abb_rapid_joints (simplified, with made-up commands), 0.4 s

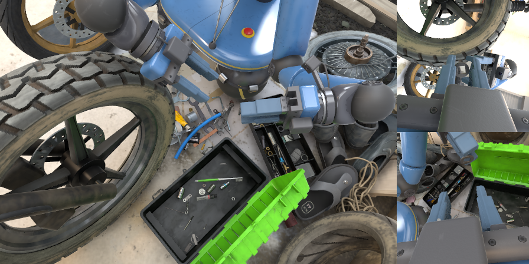R joints -38 61 58 55 -103 -54, 479 327 526, -43 68 -59, 88 46 -12, 42. L joints 59 21 118 88 -106 50, 450 420 513, 74 -63 -23, 21 -11 97, 24. Torso joints 15. Camera 689 510 949, -29 -26 -92, -75 66 6
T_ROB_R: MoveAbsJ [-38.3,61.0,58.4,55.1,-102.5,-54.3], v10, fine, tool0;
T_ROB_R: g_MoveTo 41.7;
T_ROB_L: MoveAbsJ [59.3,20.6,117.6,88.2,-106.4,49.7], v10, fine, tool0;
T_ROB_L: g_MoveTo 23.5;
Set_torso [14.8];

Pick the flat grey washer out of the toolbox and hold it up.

T_ROB_R: MoveAbsJ [-41.4,65.1,51.1,54.5,-98.9,-57.8], v150, fine, tool0;
T_ROB_L: MoveAbsJ [59.8,21.9,117.9,94.5,-104.0,52.1], v100, fine, tool0;
T_ROB_L: g_MoveTo 0.3;
